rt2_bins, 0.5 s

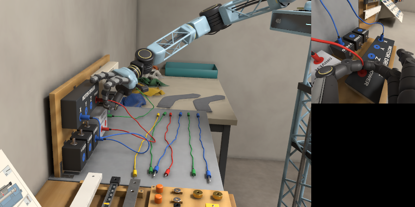R 851 6 174, 61 67 -42, 11 45 89, 0, tips 0 -13 155, 30 96 176, 0 9 158, -30 96 176. Base. Camera 880 1143 529, -18 -94 -30, -98 18 4

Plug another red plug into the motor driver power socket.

0 123 133 127 128 128 128 211 128 107 137 128 146 116 128 159 143 128 146 115 128 128 128
